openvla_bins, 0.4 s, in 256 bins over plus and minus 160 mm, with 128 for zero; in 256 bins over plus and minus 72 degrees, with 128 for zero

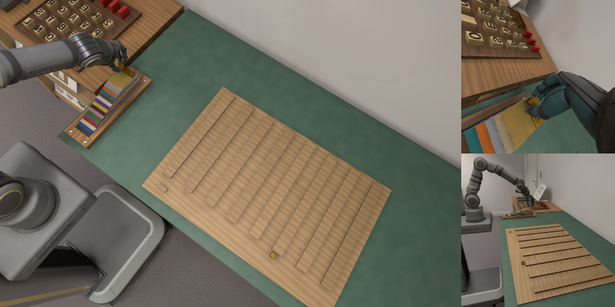R -340 -272 892, -3 36 93, 16 -92 36, 22, tips 13 22 105, 18 56 105, 4 57 106. Base. Camera 1702, 4 -34 -94

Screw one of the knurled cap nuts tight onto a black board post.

128 129 128 131 102 54 69 128 128 128 128 128 128 128 128 128 128 128 128
